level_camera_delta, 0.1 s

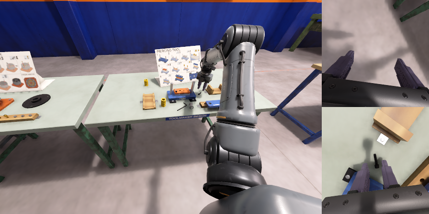R 314 459 707, 5 100 6, 75 0 -66, 30. L -356 761 -76, -15 94 30, 61 -16 78, 94. Base. Head -73 43. Camera 1396, 0 68 73, 100 0 0

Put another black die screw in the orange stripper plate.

R502532502500500500500 L500500500 B500500500 E501500
